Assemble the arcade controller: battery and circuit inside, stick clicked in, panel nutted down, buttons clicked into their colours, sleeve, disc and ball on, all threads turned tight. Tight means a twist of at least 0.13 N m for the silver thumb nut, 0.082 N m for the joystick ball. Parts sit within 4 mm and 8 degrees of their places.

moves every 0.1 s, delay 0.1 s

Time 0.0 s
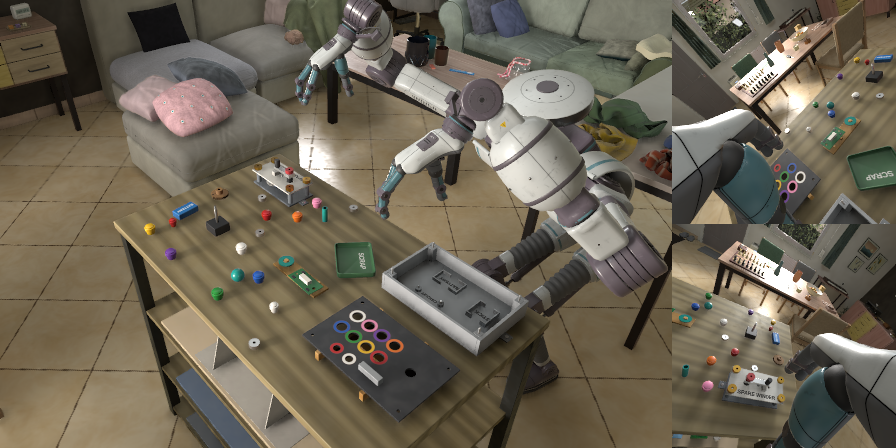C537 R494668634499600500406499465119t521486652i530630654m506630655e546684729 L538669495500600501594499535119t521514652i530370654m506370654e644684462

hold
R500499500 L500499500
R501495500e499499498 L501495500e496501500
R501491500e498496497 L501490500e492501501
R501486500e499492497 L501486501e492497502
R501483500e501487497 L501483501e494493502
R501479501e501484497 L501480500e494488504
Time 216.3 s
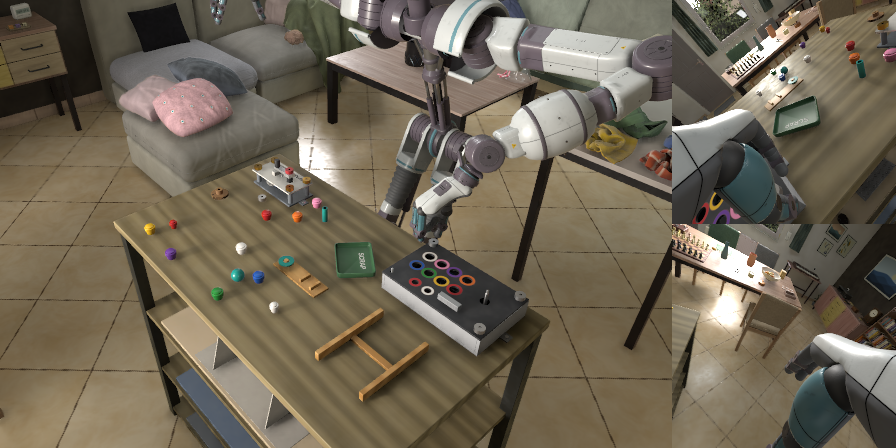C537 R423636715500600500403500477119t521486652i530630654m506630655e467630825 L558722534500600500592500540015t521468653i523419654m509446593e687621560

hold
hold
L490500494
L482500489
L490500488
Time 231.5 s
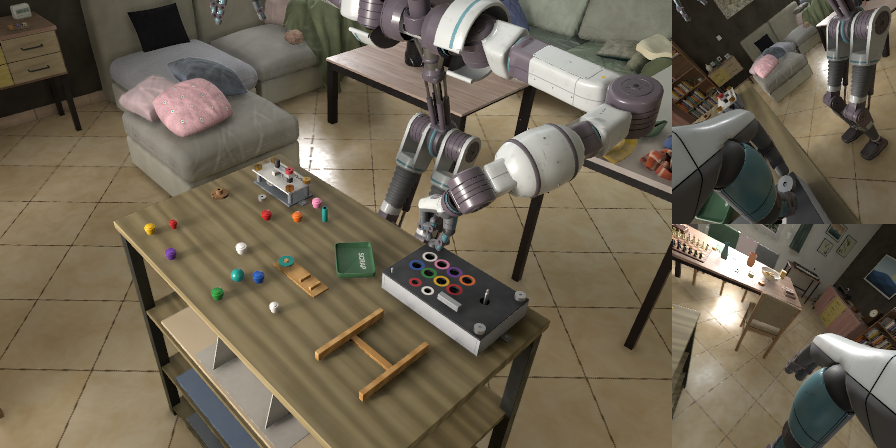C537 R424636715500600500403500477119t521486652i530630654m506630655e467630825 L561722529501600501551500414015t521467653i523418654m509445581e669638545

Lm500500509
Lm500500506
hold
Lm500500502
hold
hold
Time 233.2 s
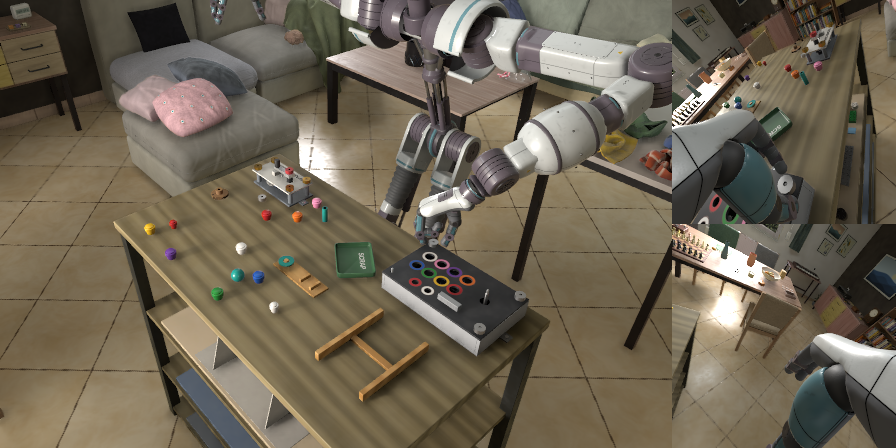C537 R424636715500600500403500477119t521486652i530630654m506630655e467630825 L561722529502600501600499492018t521469653i523415655m509446593e684624558

L500499501499475500500
L500500501499475500500
L500499500499477501500
L499500500500485501500
L500500500500493500500
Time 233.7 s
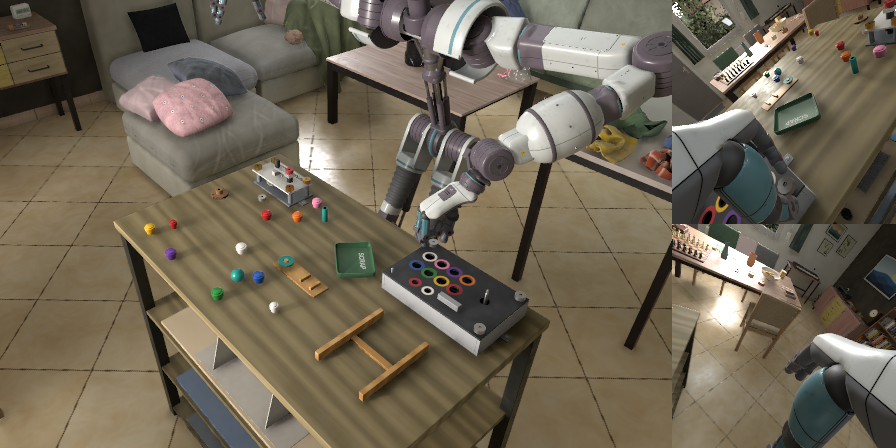C537 R424636715500600500403500477119t521486652i530630654m506630655e467630825 L561722529501600501593499538018t521469653i523415655m509446592e687619561

hold
hold
hold
L496499497499500501500
L492499493
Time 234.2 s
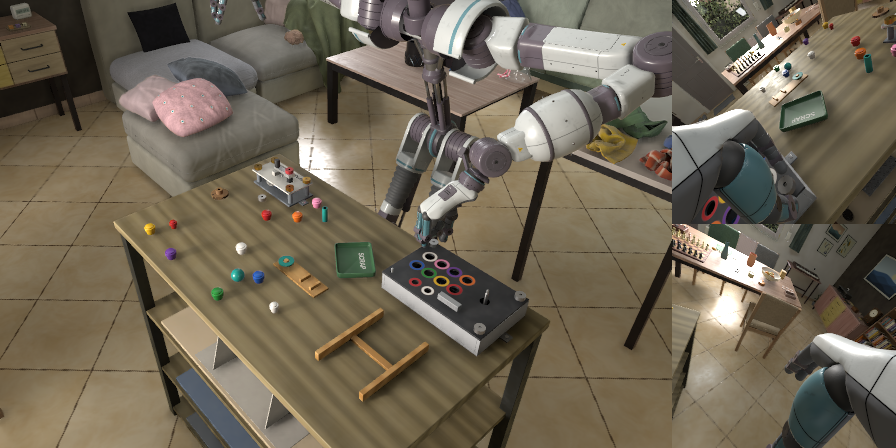C537 R424636715500600500403500477119t521486652i530630654m506630655e467630825 L561722529501600501591499540018t521469653i523415655m509446592e687619561

L492499489499500501500
L495500487
L495500485t500495500
L495501486t498493499
L506501492t497490499e505499504
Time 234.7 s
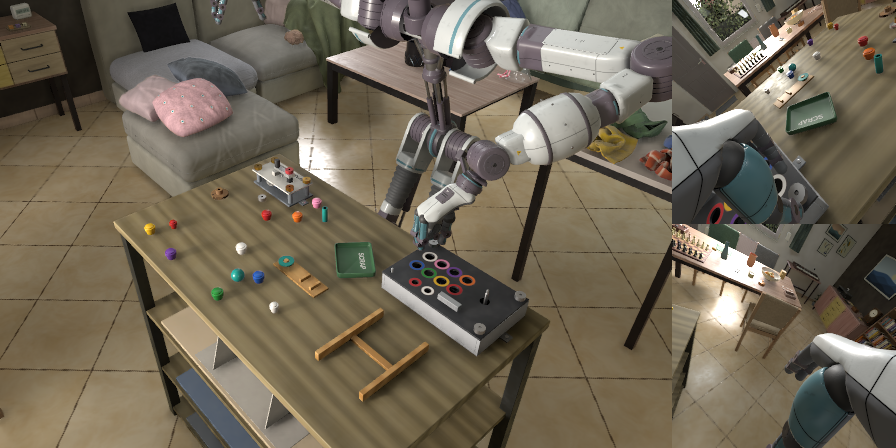C537 R424636716500600500403500477119t521486652i530630654m506630655e467630825 L558721523500600500591500541024t522475654i523415655m509446592e684622558

L520502501t499489498
L529501509t500493499
L527500515t501500500
L511499514t501503501
L494499510
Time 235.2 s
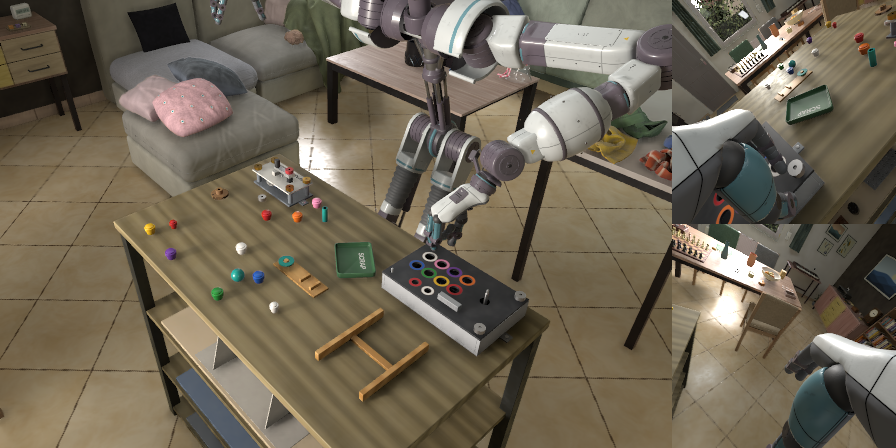C537 R424636716500600500403500477119t521486652i530630654m506630655e467630825 L568721527500600499591501541015t521466653i522414655m509446593e690615565

L486502508
L486502512501501500500t500501500i500501500
L491502517
L495502521
L502502519
